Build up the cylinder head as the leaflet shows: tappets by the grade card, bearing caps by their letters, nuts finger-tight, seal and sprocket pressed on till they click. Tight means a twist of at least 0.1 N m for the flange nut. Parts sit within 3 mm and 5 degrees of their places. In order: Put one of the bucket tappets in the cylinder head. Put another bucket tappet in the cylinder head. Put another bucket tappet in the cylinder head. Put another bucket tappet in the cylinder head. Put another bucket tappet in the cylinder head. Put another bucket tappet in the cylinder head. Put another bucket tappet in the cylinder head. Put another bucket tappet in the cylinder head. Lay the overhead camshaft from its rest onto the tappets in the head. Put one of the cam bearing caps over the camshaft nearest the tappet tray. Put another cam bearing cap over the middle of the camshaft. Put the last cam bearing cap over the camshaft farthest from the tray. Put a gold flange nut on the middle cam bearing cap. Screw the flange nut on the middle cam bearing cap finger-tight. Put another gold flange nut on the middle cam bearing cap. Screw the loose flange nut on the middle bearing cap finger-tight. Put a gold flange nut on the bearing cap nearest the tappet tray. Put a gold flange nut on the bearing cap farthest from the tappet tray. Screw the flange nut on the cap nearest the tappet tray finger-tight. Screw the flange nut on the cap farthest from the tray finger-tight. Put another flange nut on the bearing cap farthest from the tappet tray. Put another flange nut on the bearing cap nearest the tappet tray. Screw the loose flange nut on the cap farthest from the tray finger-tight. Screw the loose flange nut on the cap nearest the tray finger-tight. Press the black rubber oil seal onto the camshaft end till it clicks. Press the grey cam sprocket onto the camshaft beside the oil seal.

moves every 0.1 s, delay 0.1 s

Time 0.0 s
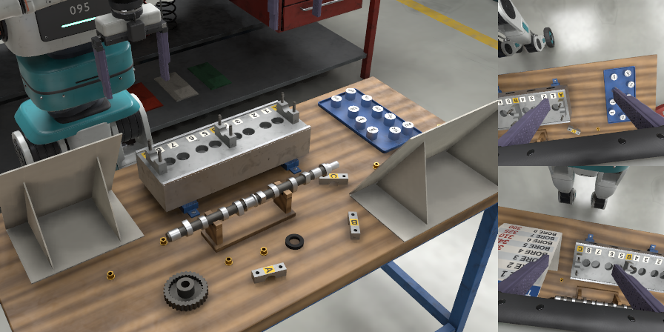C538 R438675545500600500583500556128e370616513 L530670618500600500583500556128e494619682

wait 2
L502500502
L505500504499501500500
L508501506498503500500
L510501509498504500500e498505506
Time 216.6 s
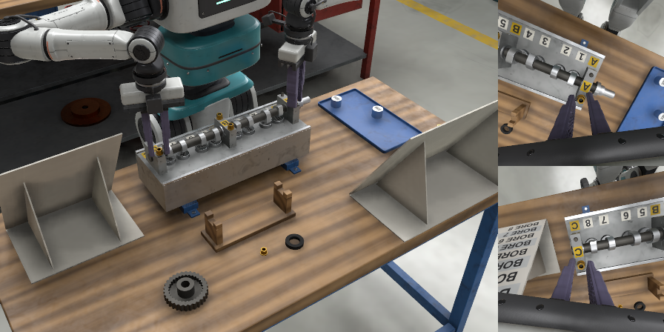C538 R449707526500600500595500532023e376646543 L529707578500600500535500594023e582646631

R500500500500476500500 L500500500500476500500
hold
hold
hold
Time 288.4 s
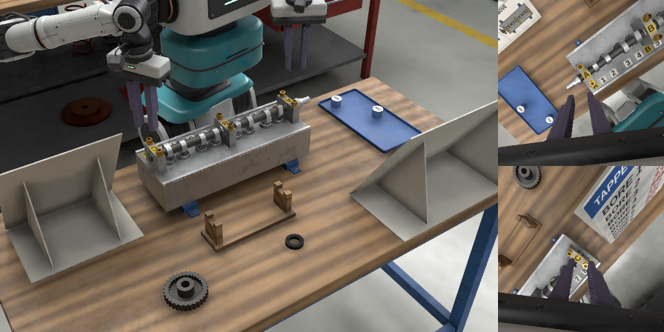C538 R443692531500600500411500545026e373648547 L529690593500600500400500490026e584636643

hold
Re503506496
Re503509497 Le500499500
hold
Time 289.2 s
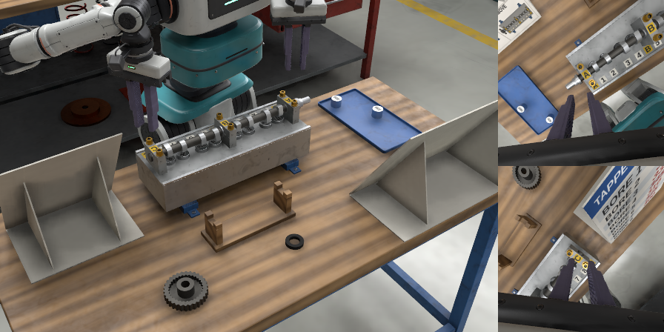C538 R443692531500600500411500545026e375653545 L529690593500600500400500490026e584636643

R502493499
R507489496500499500530
R521500489500497500500
R536516483500495500500
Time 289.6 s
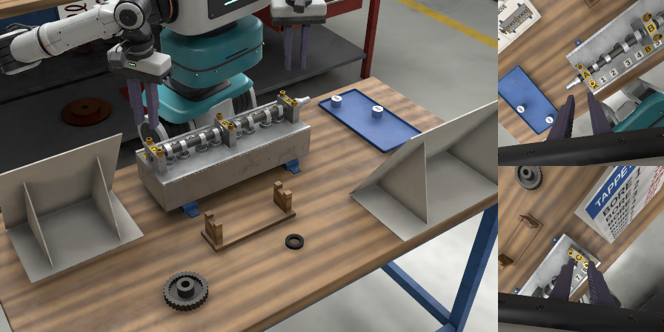C538 R444690530500600500410500544026e377652543 L529690593500600500400500490026e584636643

R545527479500493500500
R548530477500491500500
R549531476499490499500e539492475
R550531476499490499500
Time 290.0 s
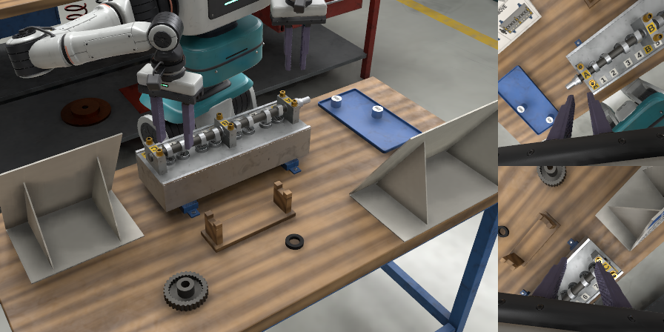C538 R462700522499600501406499535056e390648532 L529690593500600500400500490026e584636643

R549531475499491499500
R549532476499491499500
R550532476499490499500
R550532476499490499500
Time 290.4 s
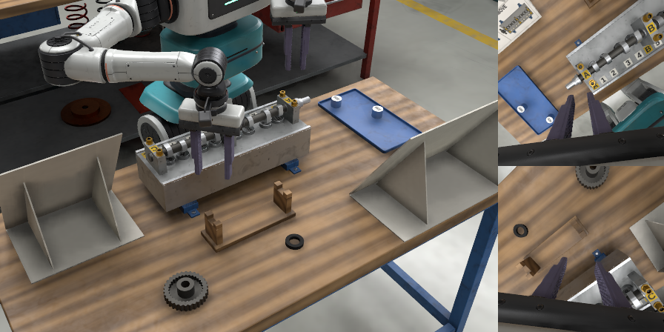C538 R483713511499600501402499521056e410647522 L529690593500600500400500490026e584636643

R549532475499491499500e550507492
R549531475499491498500
R549531476499490498500
R546530477499490499500
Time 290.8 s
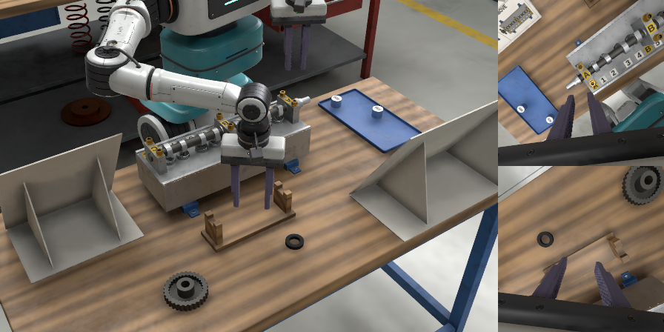C538 R504727501499600501400499507056e433651518 L529690593500600500400500490026e584636643

R540526480498492499500
R533520484498494499500
R523514488499496499500
R513509492499497499500
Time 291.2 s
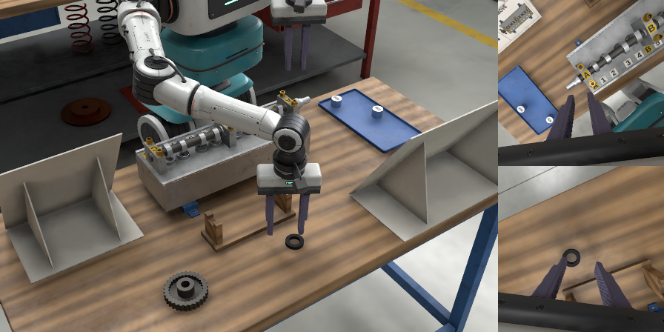C538 R522738493499600501400499495056e454657521 L529690593500600500400500490026e584636643

R506504496
hold
hold
hold
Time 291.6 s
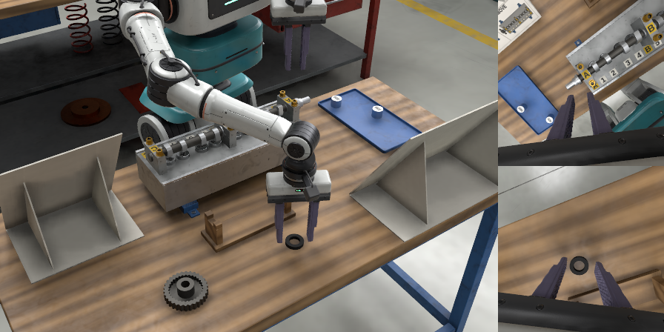C538 R525740491500600500400500492056e459659523 L529690593500600500400500490026e584636643

R500503502
R501506504
R501510505
R501511505
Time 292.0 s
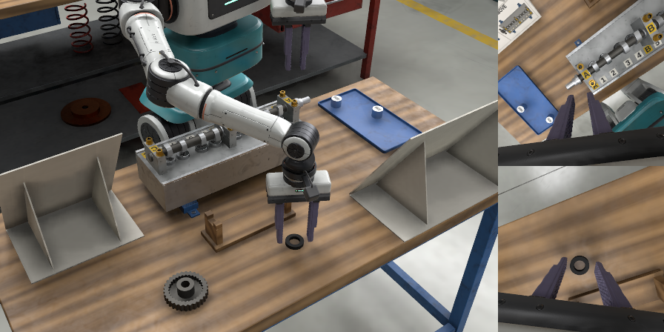C538 R525741492500600500400500492056e459659523 L529690593500600500400500490026e584636643

R500510504
R500507501500500500460
R500503500500500500460
R500501500500500500460
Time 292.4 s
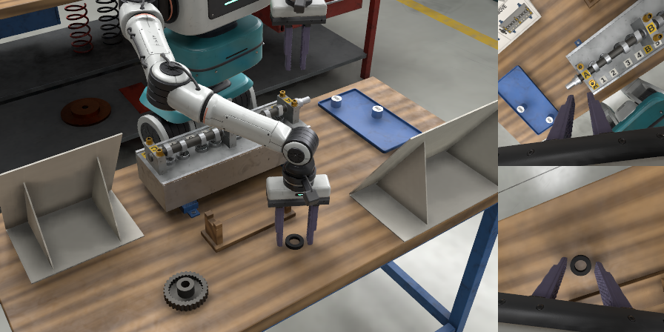C538 R525745493500600500400500492056e459661523 L529690593500600500400500490026e584636643

R500500500
R500500500500500500460
hold
R500499500
R500492500
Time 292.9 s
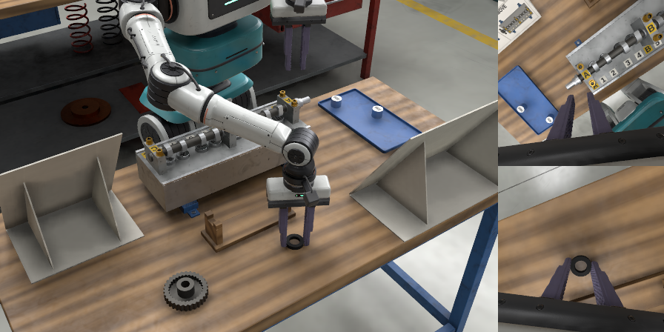C538 R526746493500600500400500492040e459661523 L529690593500600500400500490026e584636643

R500482501
R501467507
R503455515
R507451529502498496500
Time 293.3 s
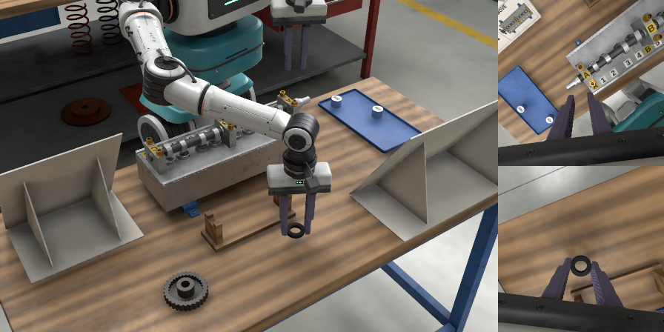C538 R526735495500600499400500492040e457657522 L529690593500600500400500490026e584636643

R510454541504496491500 L501500500500499500532
R512458548506494486500 L503497498499494502500
R514460551508493482500e466490495 L507493495498487505500
R515460553509492480500 L513487490498477510500
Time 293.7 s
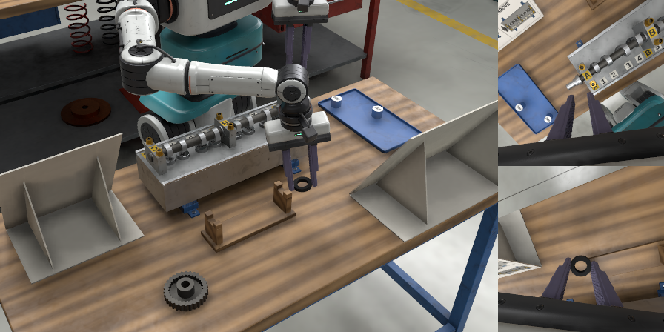C538 R531716513516599505402517486040e447650519 L530689593498600499401498484030e585636644

R516460553508492479500 L519481486498467515500
R516459553507492479500 L523478483500461518500
R515459553506492478500 L524476482502458520500e511502525
R515459552506493478500 L524475482504458521500e508501520
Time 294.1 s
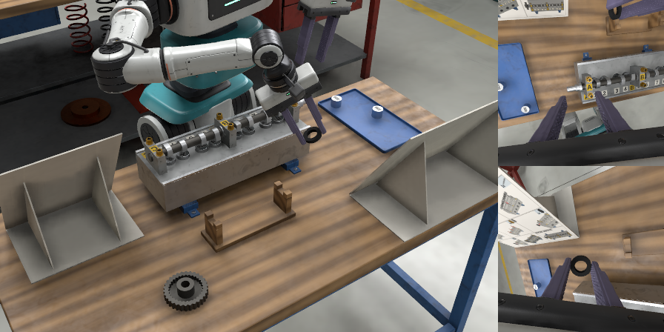C538 R537698536544588518415547478040e434648518 L539681586477597491425476438058e589639653

R514461550505493479500 L524475482507459522500e506502516
R512466543504494482500 L524476482510461524500e504503512
R510471535503496485500 L525475482512462525500
R506480524503497489500 L525474482514464525500
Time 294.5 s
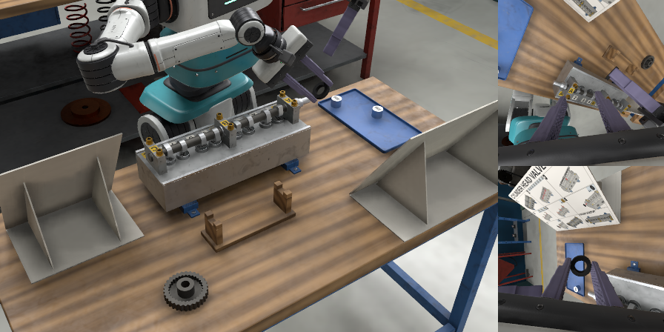C538 R543682556565571527434571475040e427648519 L549670578453586481485471406058e592640660

R504488514502498493500 L523475481516467525500
R502495506 L514486478514474521500
R501499502 L503500475511482515500
L488515479506491508500e497507489
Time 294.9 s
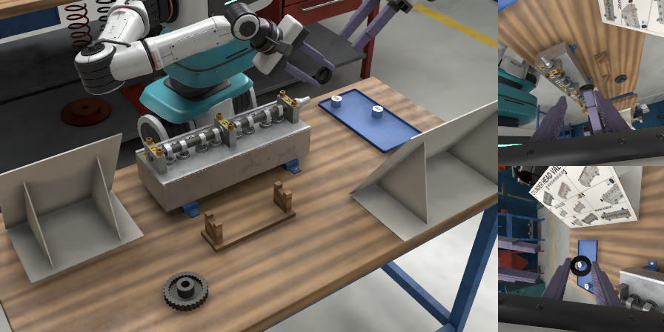C538 R544677561570564530441577475040e426649519 L557662570436572473534496406058e592641658

L478524485e499510495
L479521491e500509498
L487513495
L495506498
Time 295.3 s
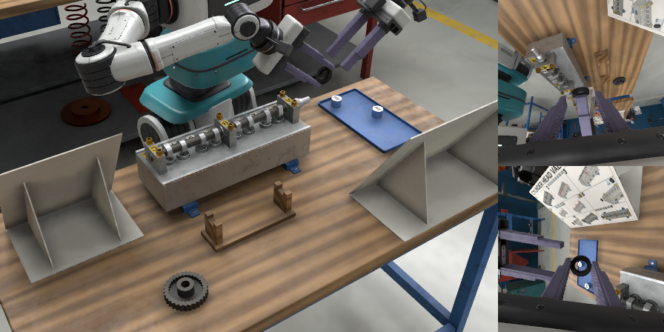C538 R544677561570564530441577475040e426649519 L549670564434570472539500408058e591644654

hold
L500500500
hold
L499501500
L496504498
L493509497
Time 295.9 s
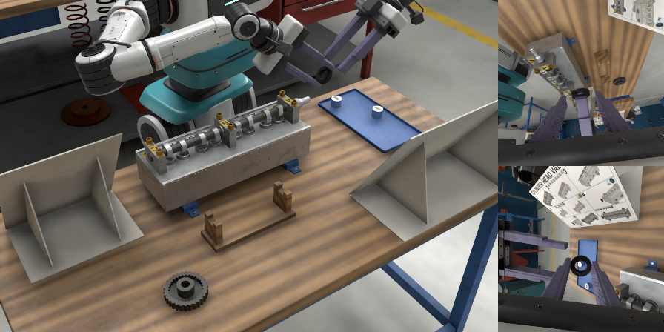C538 R544677561570564530441577475040e426649519 L549671563434570472539500408058e591645654

L487514495
L484517493
L487514494
L492509496500499500500
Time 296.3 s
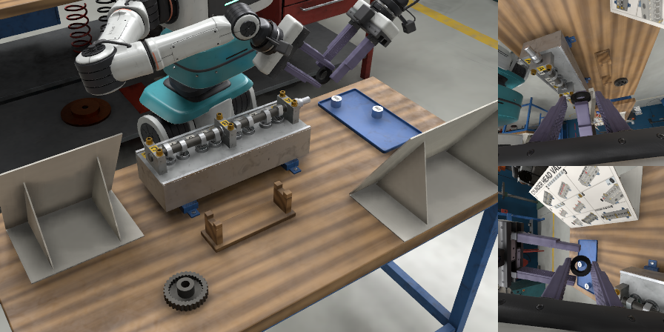C538 R544677561570564530441577475040e426649519 L544677561434570472539500408058e591648653

L496504499
hold
hold
L500500500500500500460
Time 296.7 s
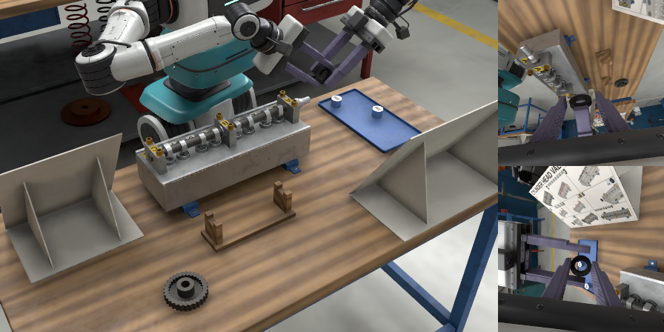C538 R544677561570564530441577475040e426649519 L541679560434570472540500408058e591649652

L500500500500500500460
L500500500500500500460
hold
hold
L500500500500500500460
hold
hold
R500500500500500500518
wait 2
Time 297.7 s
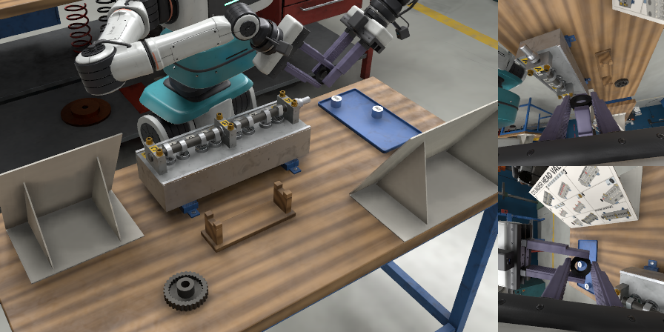C538 R544677561570564530441577475040e426649519 L541679560434570472539500408040e591649652

hold
hold
hold
R497497499
R492493497
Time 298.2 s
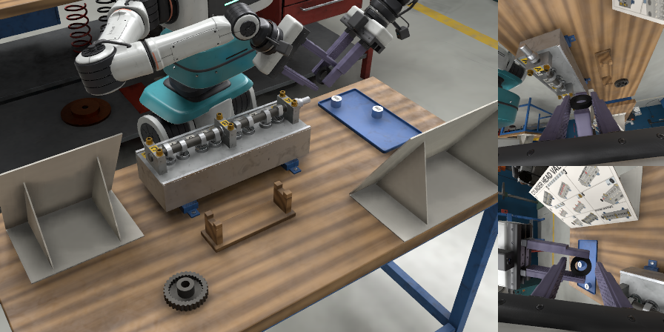C538 R544677561570564530441577475058e426649519 L541679560434570472539500408040e591649652

R485485490
R477476480
R474475473496499508500
R477483471490499523500
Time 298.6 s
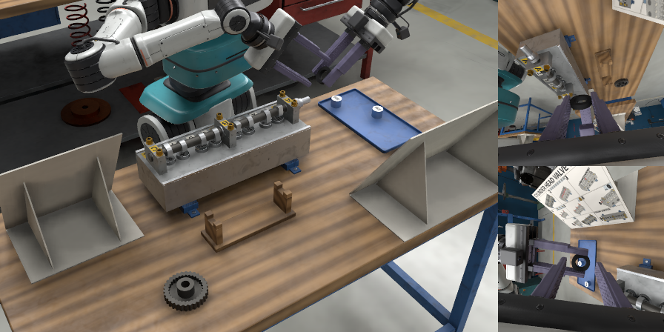C538 R538671557571564530441577475058e420648520 L541679560434570472539500408040e591649652

R481489471486500534500 L501501501502498501500
R484492469484500538500 L502503503506494501500
R485493471484500536500 L501505506514488501500
R487493475486500530500e550462518 L499507509523480501500e500483501
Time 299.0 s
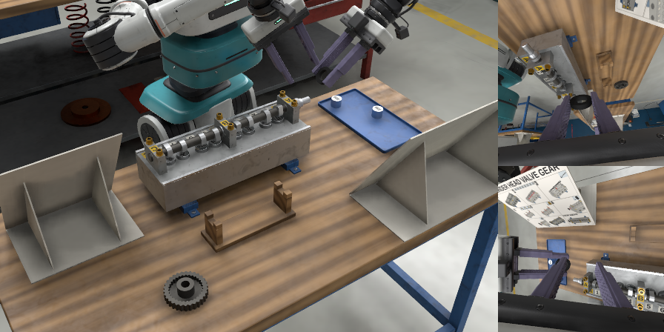C538 R529665543537592516416540464058e436633521 L542680561435570472543504410040e591649653

R490494481489501522500e534468517 L499510511528473501500e499479502
R493496488492501515500e522478514 L500511513530469500500e498478502
R496498493495500508500e512488509 L500512514531467499500e497479500
R499499497498500503500 L500511514530465499500e495478497
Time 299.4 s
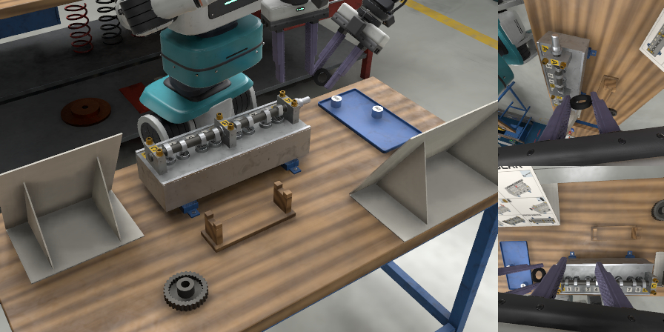C538 R524663535503600501408503461058e452621527 L541684565443579478572535440040e590641654

L500511514529464498500
L500511514528463497500
L501511514526462495500
L501511514525461494500e490475496
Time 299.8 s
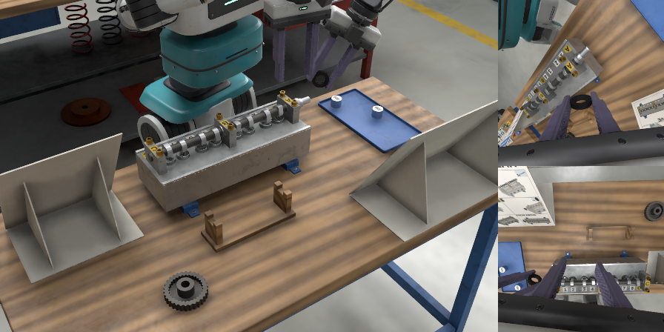C538 R524662535500600500408500461058e453619528 L541689572455589488589546504040e588632653

L500511514523461494500
L500511514521460493500
L500511514520459491500
L501510514519459490500e484476492
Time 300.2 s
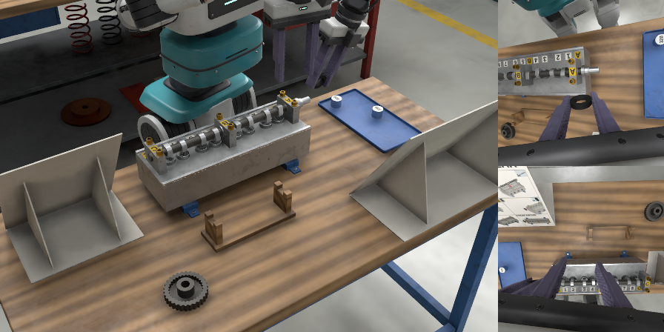C538 R524662534500600500408500461058e453619528 L542694578469595498570525566040e584623651

L501510514517458489500e482475491
L501510514516458488500e481477491
L500510515514458487500e479479490
L501509514512458486500e480483490
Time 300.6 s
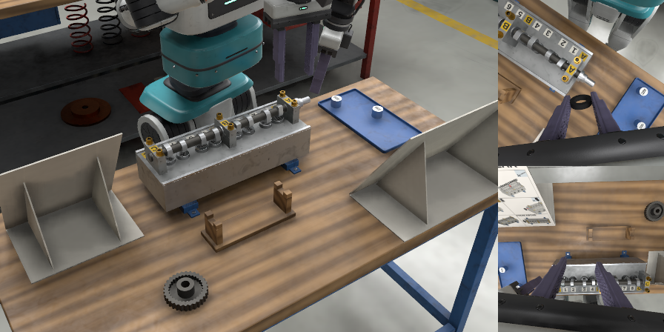C538 R524662534500600500408500461058e453619528 L542698584483598508518495598040e576612647

L501511514510460486500e485490490
L500514516509463486500e485491489
L499521516506473489500
L498530515502487494500
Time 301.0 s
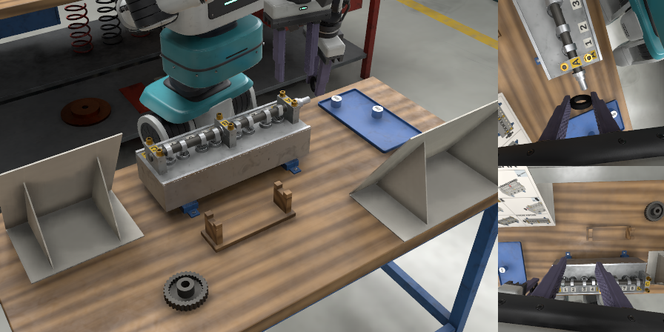C538 R524662535500600500408500461058e453619528 L542703590496598518457482588040e569607643

L498531511
L500523505
L500512501
hold
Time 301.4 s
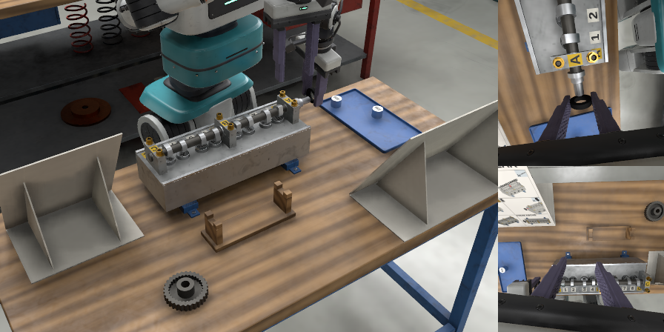C538 R524662535500600500408500461058e453619528 L542715595499598520446483582040e568609640

hold
L500500500
hold
L499500499
L498500499
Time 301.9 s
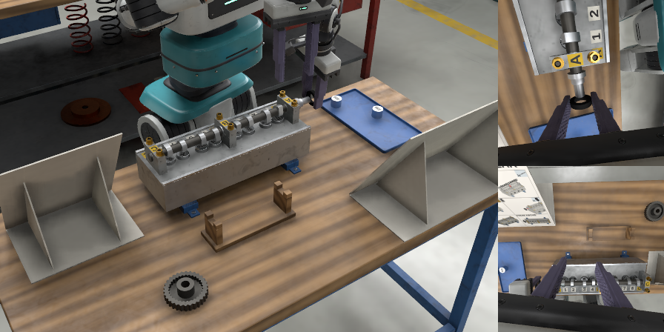C538 R524662534500600500408500461058e453619528 L542716595499598520446483583040e569609639

L496500498
L496500497
L496500497
L495500497
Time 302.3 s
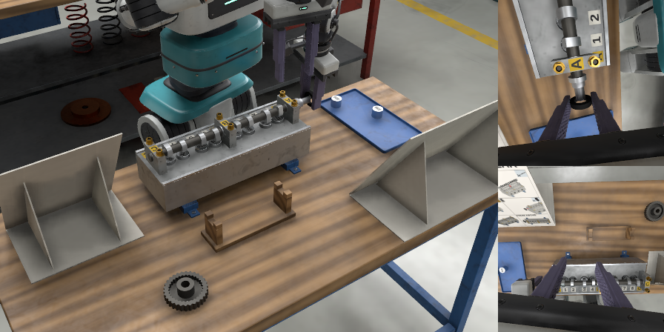C538 R524662534500600500408500461058e453619528 L540716594499598520446483583040e568610638

L495500497
L496500497
L496500497
L495500497
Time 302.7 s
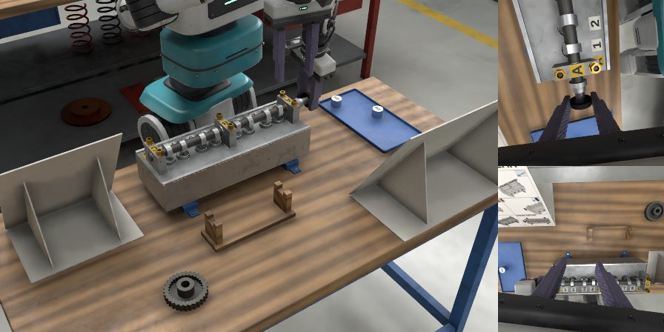C538 R524662534500600500408500461058e453619528 L538716593499598520446483583040e567610637

L495500497
L496500497
L496500497
L496500498
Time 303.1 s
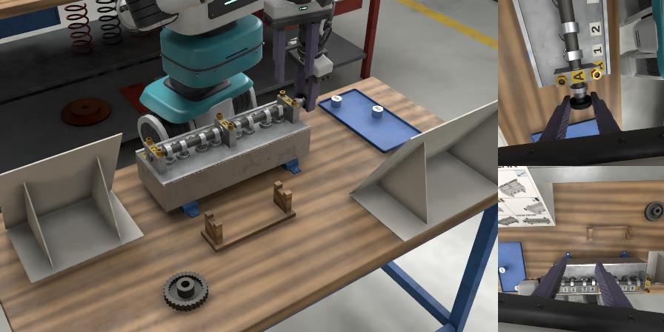C538 R524662534500600500408500461058e453619528 L536716591499598520446483583040e566610635

L496499498
L496499497
L496500497
L495500496
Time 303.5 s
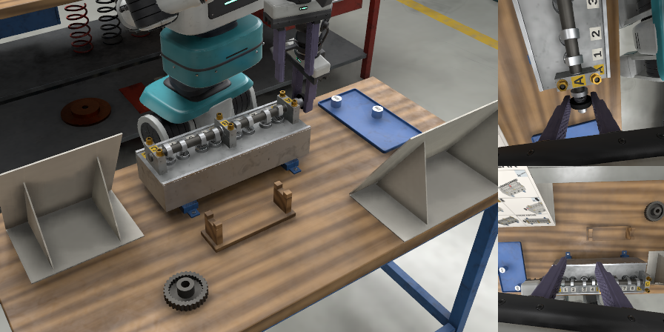C538 R524662535500600500408500461058e453619528 L535716591499598520446483583040e565610634

L494499496
L493499495
L495499496
hold
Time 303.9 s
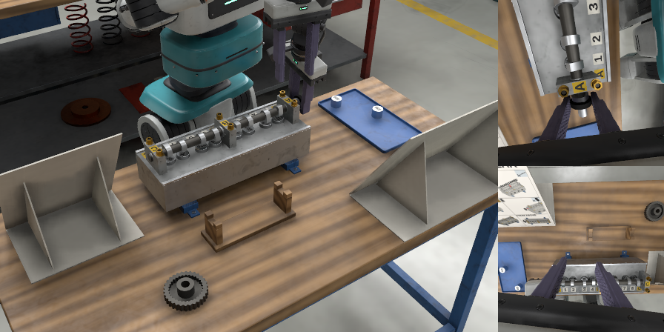C538 R524662534500600500408500461058e453619528 L533717589499598520446483583040e563611633

hold
L497499498
L495499497
L493499495
L492499494
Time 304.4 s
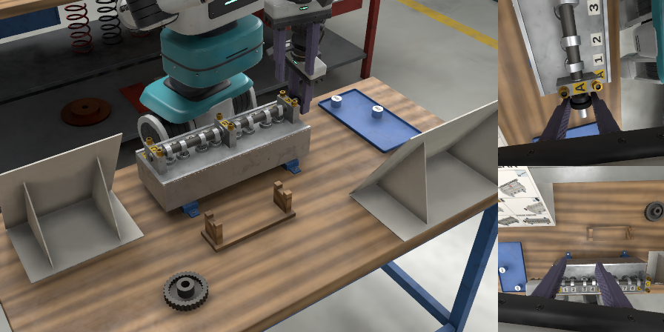C538 R524662535500600500408500461058e453619528 L533717589500598520446483582040e563611632

L491499494
L490499494
L490499493
hold
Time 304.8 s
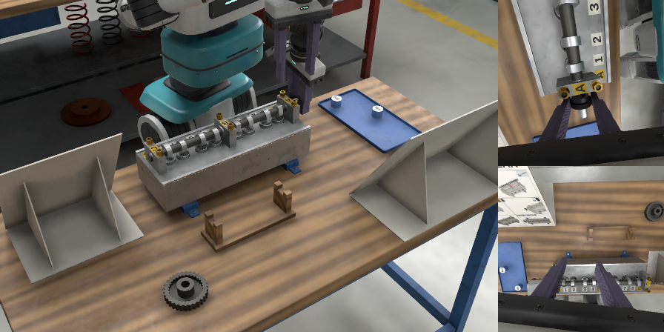C538 R525662535500600500408500461058e453619528 L532717589501598521446483582040e562611631

L490499493
hold
L489499492
hold
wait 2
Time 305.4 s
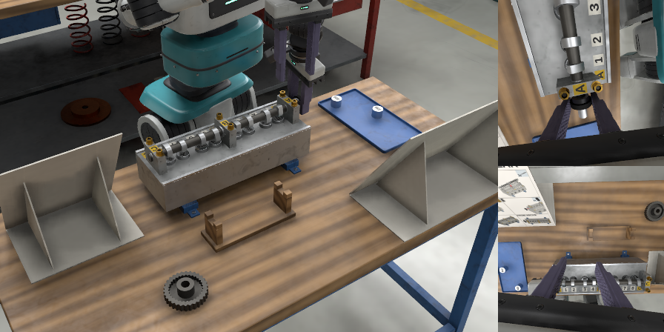C538 R524662535500600500408500461058e453619528 L532717589501598522446482582040e562611631

L490499493
L493499495
L495499496
L497499498
L500499499
L502499501
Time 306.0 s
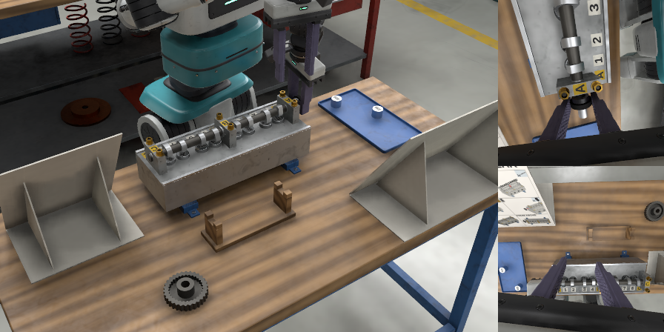C538 R524662534500600500408500461058e453619528 L532717589500598521446483582040e562611631

L504499502
L506499503
hold
hold
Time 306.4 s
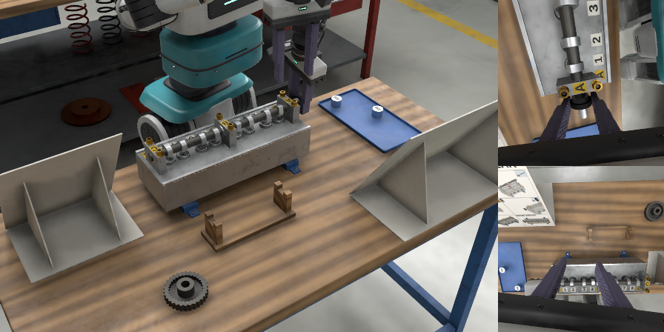C538 R524662534500600500408500461058e453619528 L533717589498598519446483583040e564611633

L503499502
L502499501501500499512
L501499501
hold
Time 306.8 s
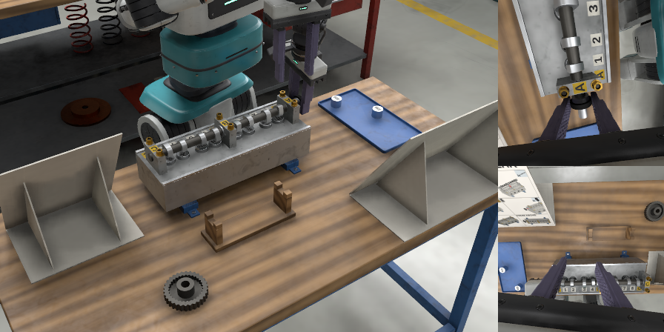C538 R524662534500600500408500461058e453619528 L533717589498598520446483583040e564612633

hold
hold
hold
R499501499500500500490 L500499500
R496505495e494498499 L500493498
